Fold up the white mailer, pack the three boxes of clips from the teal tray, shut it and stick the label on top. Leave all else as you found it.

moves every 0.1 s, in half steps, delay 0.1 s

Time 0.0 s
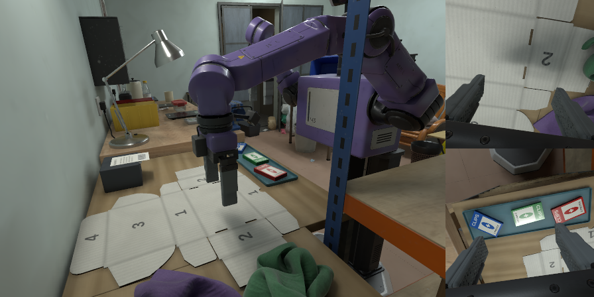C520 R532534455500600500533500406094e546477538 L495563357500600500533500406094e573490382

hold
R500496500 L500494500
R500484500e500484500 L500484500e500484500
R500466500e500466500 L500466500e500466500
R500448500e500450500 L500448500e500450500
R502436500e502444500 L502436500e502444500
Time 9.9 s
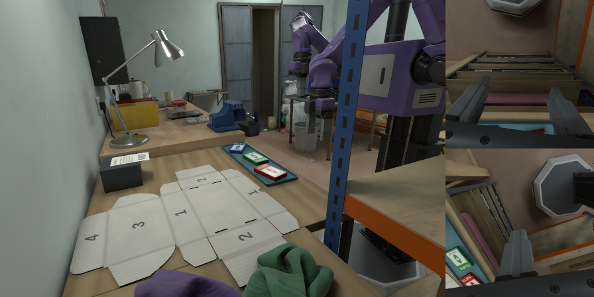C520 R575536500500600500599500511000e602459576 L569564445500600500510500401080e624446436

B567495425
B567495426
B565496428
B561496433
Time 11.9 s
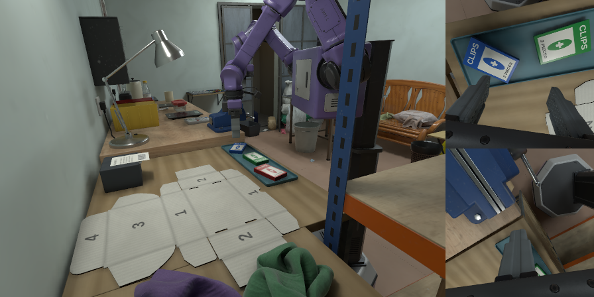C520 R521536510500600500600500505000e555459587 L512564456500600500505500400080e566446445

R498500498 B507500582
B506500584
B506500584
B507500583
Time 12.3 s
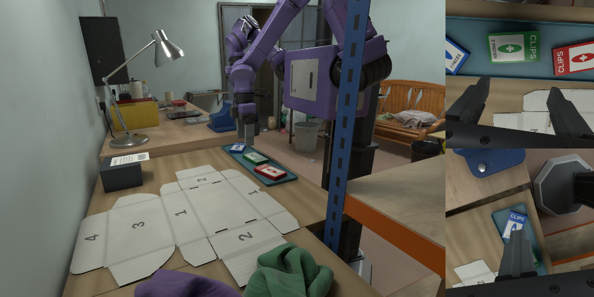C520 R517536490500600500597500526000e532459569 L520564435500600500527500404080e576446434

B507500579
B506500575
B505500570
B505500563
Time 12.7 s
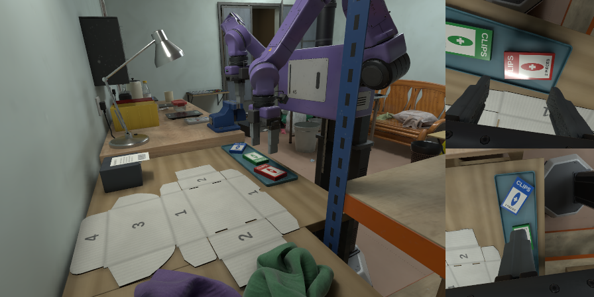C520 R517536468501600500589500547000e514459549 L532564416500600500547500412080e587446427

B505499555
R500500502 B504499546
L498500502 B503499537
B503499526
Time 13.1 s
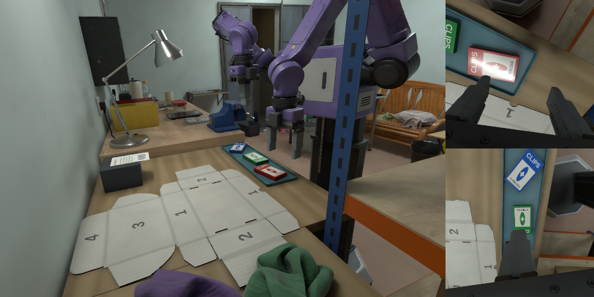C520 R520536455500600500581500559000e506459535 L543564405500600500559500419080e595446424

L498498502500502500500 B502499515
R500500504 L498500502
L498500502
hold
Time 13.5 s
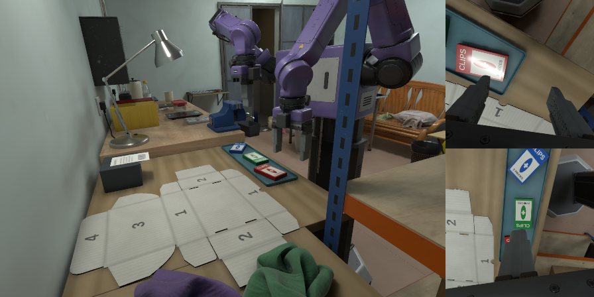C520 R521536452500600500579500561000e504459532 L545564403500600500561500421080e597446423

hold
hold
hold
hold
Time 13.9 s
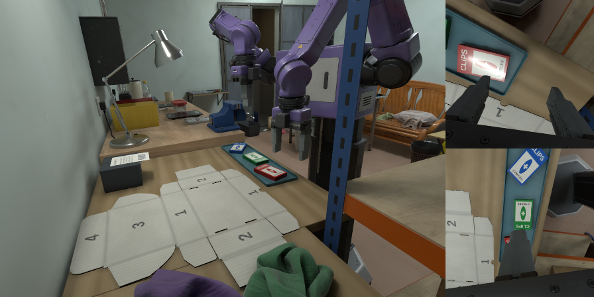C520 R521536453500600500579500561000e504459532 L544564403500600500561500420080e597446423

R497514482500502500540 L483504487500502500512 B500500500
R494530462500506502540 L465510470500506500500
R489552434498510502540 L442516449500510500500
R486568415498512502534 L425522431500512500500
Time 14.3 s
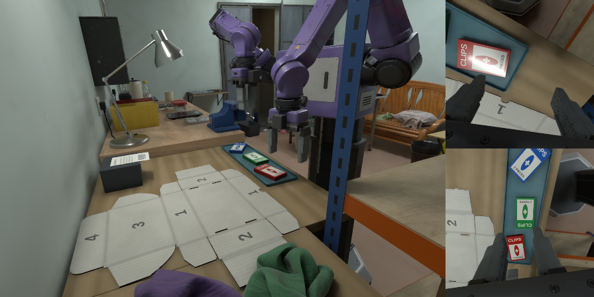C520 R520540448500600500581500558045e504459526 L539565399500600500558500419092e593449420

R486578403498514502500 L415524424498514500500
R486580401498514504500e499534388 L408526422498514500500
R486580401496514504500e503542390 L406524422498514500500
R485582399496516504500e507550394 L406524420498514500500
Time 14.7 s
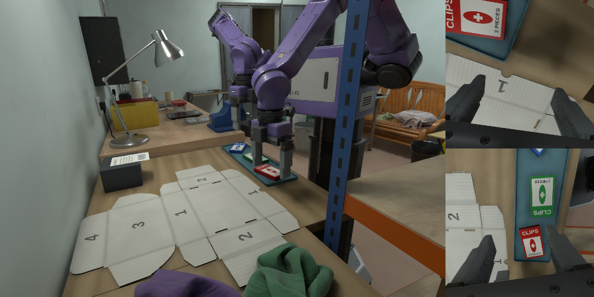C520 R517554431498600500586502552070e504464506 L524570386501600500551499414092e582460411

R485582399496516504500e511556395 L406524418498516500500
R485582397496516504500e516564399 L406526418498516500500
R485580399496514504500 L408526420498516500500
R486578403496514504500 L411524424498514502500
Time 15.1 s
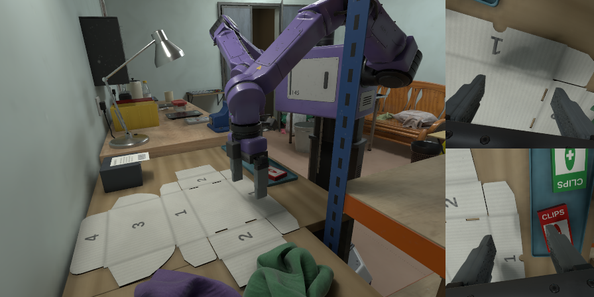C520 R515568413496600499590504543070e506475488 L508574372502600499543499410092e573476402

R488566416496512504500 L423520435498512502500
R491552434496510504500 L440514449498508502500
R494530460 L465508470498506502500
R497514482
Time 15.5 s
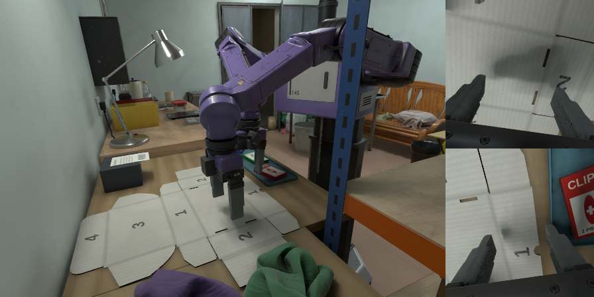C520 R513578401494600498592506538070e511485477 L497577362501600499538498407092e568494397

hold
hold
L500500500
R500502500 L500504498
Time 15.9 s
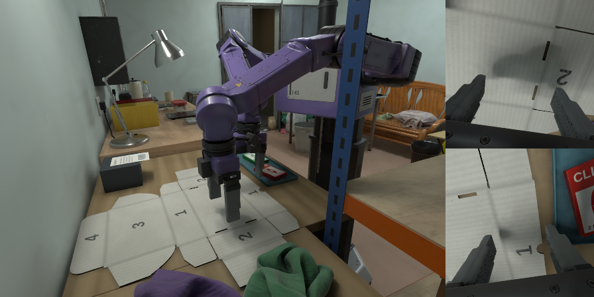C520 R513578400493600498592507537070e511486476 L496577362501600498537498407092e568495397

R500516500 L498524498
R500530500 L496544500
R500538500 L496550500
R500534500 L498544500
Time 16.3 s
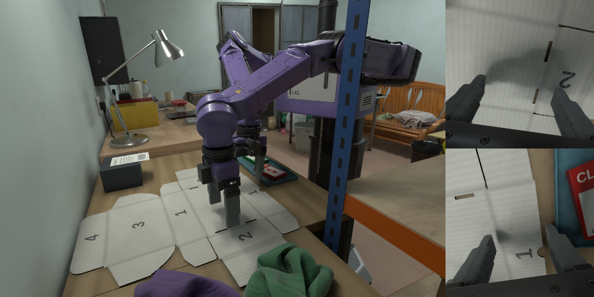C520 R513582400493600498592507537070e511488475 L496583362501600498537498407092e567500397

R500524500 L500536500
R498516500 L500534502
R490508494 L504532502500502498500
R478506491 L506532502498504496500
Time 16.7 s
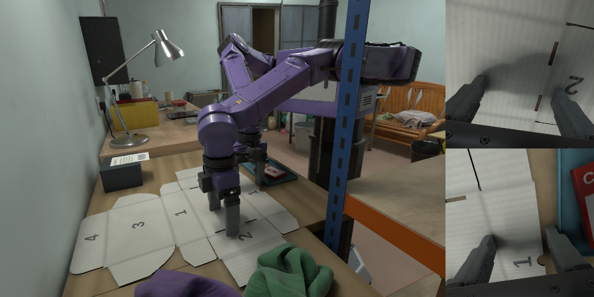C520 R513585401493600497592507538071e511490474 L495585362499600499537499407091e567503396

R475504489 L506530502498504496500
R480504491
R486500493e494506504
R486494493
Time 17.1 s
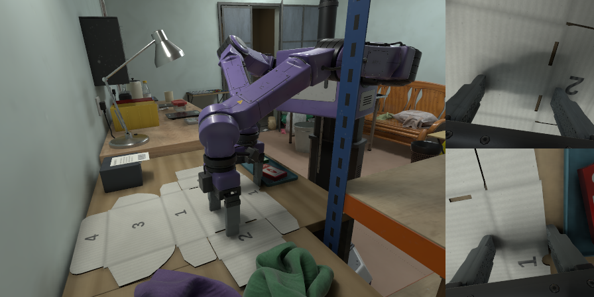C520 R511585400495600498592506538072e510492475 L495585362498600499537500407091e567503396

R488488495
R488482495
R486476495
R484472493
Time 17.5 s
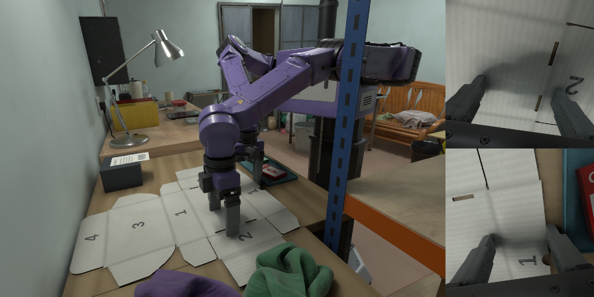C520 R511583400494600498592506538072e510490475 L495585362498600499537500407091e567502396

R478466491
R473462489
R467460485
R467462485 L506530504
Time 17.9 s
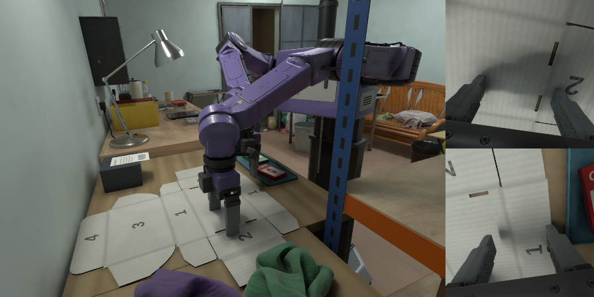C520 R508577399493600497592507538070e510488476 L495585362499600499537500407091e567502396

R457466482
R449470480
R441482477
R437494475
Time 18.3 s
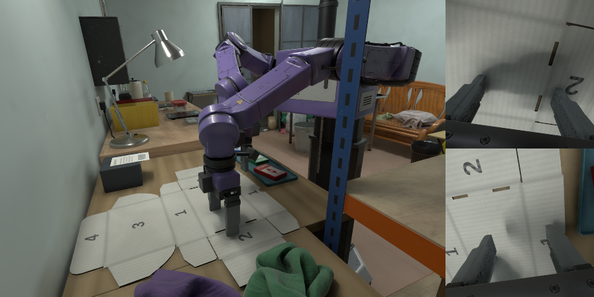C520 R500571396493600497592507538070e510489476 L495585362499600499537500407091e567502396

R435510473
R437522475
R447530478
R459534482
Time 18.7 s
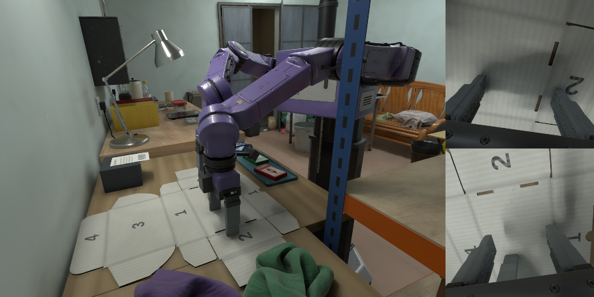C520 R489573392494600498592507538070e511498472 L495585362499600499537500407091e567502396

R467536485
R473532487
R490506494 L504528502500502496500
R510476502 L502526500502500496500
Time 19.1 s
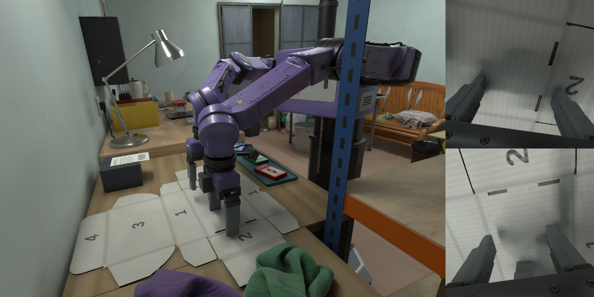C520 R485577390494600498592507538070e514506469 L495585362499600499537500407091e567502396

R533448511498500502500e475430529
R549440516496500506480
R563454523495500514500
R573474529493500520500
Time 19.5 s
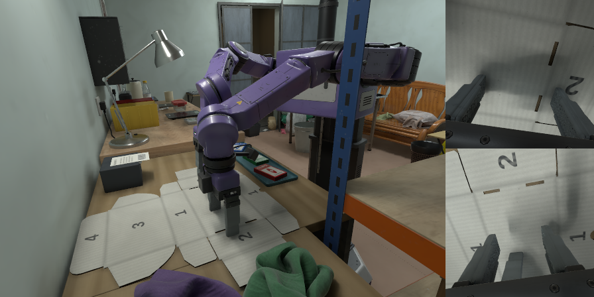C520 R493568393489599495592512537050e510491475 L495585362500600500537500407091e567504396

R578494533491502526500
R578500533489500527500e537414518
R569504531491500524500e542430510
R557504525493500520500
